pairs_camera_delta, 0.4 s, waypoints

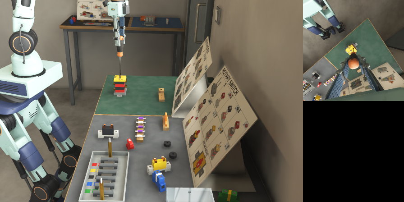R -153 -292 1496, 0 90 43, 41 -39 83, 31. Base. Camera 681, 2 -89 -45

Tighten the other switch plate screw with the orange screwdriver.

position x=-1 y=+2 z=+0 rotation rx=-1.1 ry=+46.4 rz=+23.6 grip=-9 | base forward=+0 left=+1 turn_left=+0.0
